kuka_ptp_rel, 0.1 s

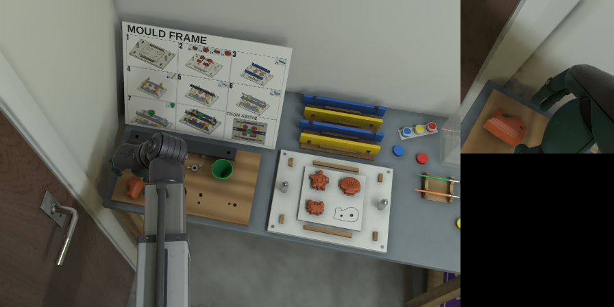R joints -13 81 97 37 -69 -77, 606 246 62, 0 0 -100, 17 99 0, 54, tips 15 13 122, 24 82 123, 6 82 123, -9 31 79, -18 32 71. Torso joints 672. Base. Camera 165 -93 1318, 40 8 -92, 18 -98 -1

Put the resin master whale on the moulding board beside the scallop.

PTP_REL {A1 -0.64, A2 -0.14, A3 -0.8, A4 -1.78, A5 0.86, A6 1.15}
GRIP(50.3)
SET_thumb({thumb_x 0.1, thumb_y 2.2, thumb_z 0.1})
SET_index({index_x 0.1, index_y -4.0, index_z 0.0})
SET_middle({middle_x 0.0, middle_y -3.3, middle_z 0.0})
